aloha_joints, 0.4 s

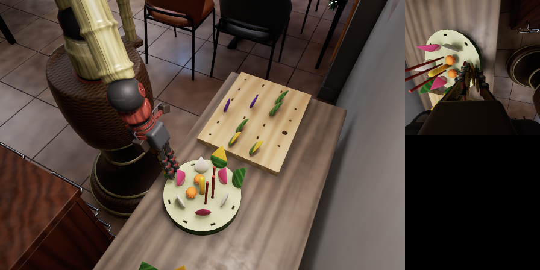R joints 12 2 36 108 28 21 32, 546 -60 912, 28 11 -95, -89 -34 -30, 10. Torso joints 198. Base. Camera 935 -266 1640, -46 39 -80, 66 75 -1
[0.206, 0.044, 0.628, 1.887, 0.483, 0.362, 0.565, 0.07, 0.198, 0.000, 0.000, 0.000]

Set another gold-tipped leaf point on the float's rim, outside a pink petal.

[0.203, 0.046, 0.632, 1.886, 0.486, 0.356, 0.562, 0.07, 0.198, 0.000, 0.000, 0.000]
